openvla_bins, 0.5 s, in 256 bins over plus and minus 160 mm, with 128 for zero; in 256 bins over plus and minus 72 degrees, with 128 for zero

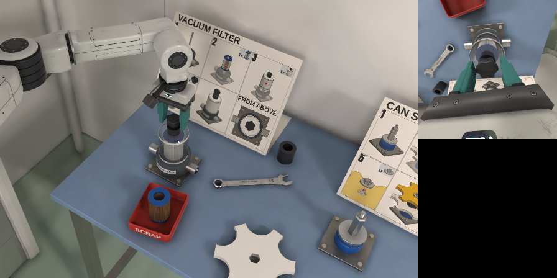R -92 -49 1230, -5 67 74, -90 -35 25, 50. Camera 1065, 6 -67 -74

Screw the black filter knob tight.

128 128 128 134 60 53 136
